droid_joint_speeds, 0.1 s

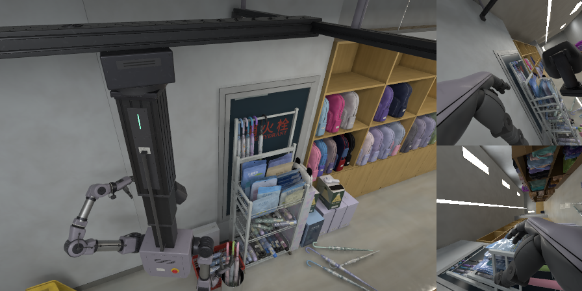R joints -15 -2 60 34 93 90, 273 -357 761, 68 1 74, 1 -100 2, 72, tips 15 5 124, 25 93 126, 5 90 125, -15 89 122, -37 89 109. L joints 49 137 108 -1 59 164, 202 213 1524, 34 -47 -81, -69 46 -56, 96, tips 15 12 123, 26 -105 124, 5 -106 125, -16 -106 122, -40 -102 103. Torso joints 390. Base. Camera -886 -347 2579, 84 5 -55, 6 -100 1

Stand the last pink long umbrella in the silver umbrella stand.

[-0.74, 0.01, 1.46, 0.03, -0.62, -0.39, 0.12, 0.000, 0.000, 0.000, -0.006, -0.011, 0.000, 0.000, 0.000, 0.000, 0.000, 0.000, 0.000, 0.000, 0.000, 0.000, 0.01, 0.00, 0.00, 0.00, 0.01, 0.01, 0.00, 0.000, 0.000, 0.000, 0.000, 0.000, 0.000, 0.000, 0.000, 0.000, 0.000, 0.000, 0.000, 0.000, 0.000, 0.000, 0.000, 0.000, 0.000, 0.00]
